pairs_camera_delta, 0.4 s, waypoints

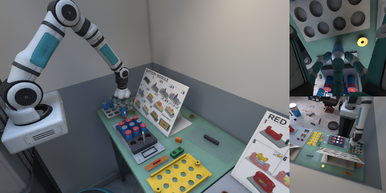R -144 75 1078, -3 88 48, 80 31 -52, 92, tips 0 -118 127, 116 -38 126, 15 18 147, 13 -17 93, -20 -7 147. Base. Camera 656, -10 -87 -49

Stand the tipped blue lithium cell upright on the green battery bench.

position x=+3 y=+8 z=+5 rotation rx=+3.7 ry=-12.0 rz=-12.7 grip=-15 thumb thumb_x=+0 thumb_y=+0 thumb_z=+0 index index_x=+0 index_y=+0 index_z=+0 middle middle_x=-6 middle_y=-5 middle_z=-3 ring ring_x=+0 ring_y=+0 ring_z=+0 little little_x=+6 little_y=+4 little_z=-3
